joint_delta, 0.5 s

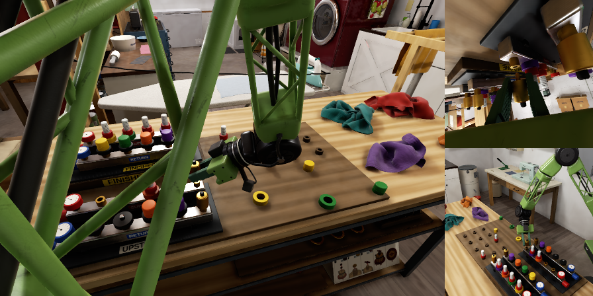R joints 10 31 124 61 63 -152, 671 86 957, -6 80 -60, -100 -8 0, 26. Torso joints 552. Base. Camera 272 -137 1367, 76 27 -59, 33 -94 0

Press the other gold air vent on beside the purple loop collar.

R501506502507503490490 B500500500
